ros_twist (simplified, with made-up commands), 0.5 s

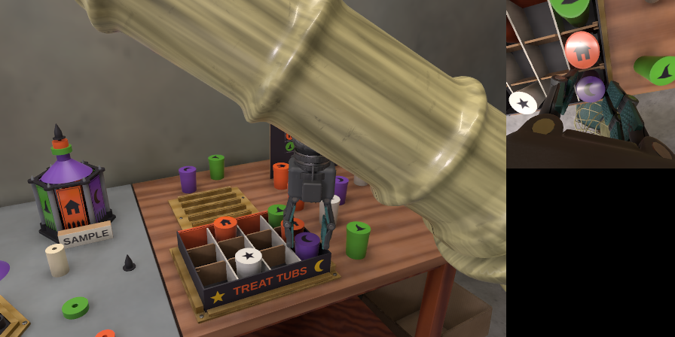R 378 -511 887, 1 0 -100, -98 -20 -1, 53. Base. Camera 288 124 1302, 27 -87 -40, -96 -29 -1

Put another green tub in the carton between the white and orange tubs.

twist: {linear: {x: -0.091, y: -0.084, z: 0.036}, angular: {x: 0.00, y: 0.01, z: 0.24}}
gripper: {position: 0.057}
cmd_vel: {linear: {x: 0.000, y: 0.000}, angular: {z: 0.000}}
